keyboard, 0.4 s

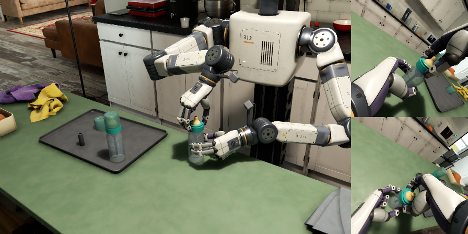R 39 549 972, 1 100 -1, -88 1 -48, 45, tips 13 16 124, 24 75 125, 6 76 125, -10 43 56, -22 41 51. L 44 617 972, -85 26 46, 48 0 88, 47, tips 15 -17 124, 24 -78 125, 6 -78 126, -10 -43 56, -22 -41 51. Base. Camera 686, -2 47 88, 100 5 0

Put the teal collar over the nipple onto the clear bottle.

R> a2 w1 e44 x15 thumb 2 0 0 L> x15
